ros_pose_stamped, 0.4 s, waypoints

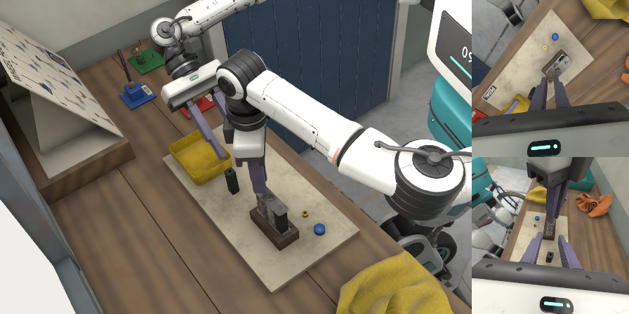R 552 -123 155, -24 75 -62, 95 30 0, 40. L 524 -32 137, 0 0 -100, 34 94 0, 17. Camera 635 570 876, -8 -67 -73, -95 27 -14
right_pose: {position: {x: 0.5523, y: -0.1228, z: 0.1547}, orientation: {x: -0.531, y: -0.726, z: -0.259, w: 0.352}}
right_gripper: {position: 0.0401}
left_pose: {position: {x: 0.5240, y: -0.0319, z: 0.1366}, orientation: {x: -0.172, y: -0.985, z: 0.002, w: 0.002}}
left_gripper: {position: 0.0166}

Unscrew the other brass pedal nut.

left_pose: {position: {x: 0.5240, y: -0.0320, z: 0.1307}, orientation: {x: -0.355, y: -0.935, z: -0.002, w: 0.000}}
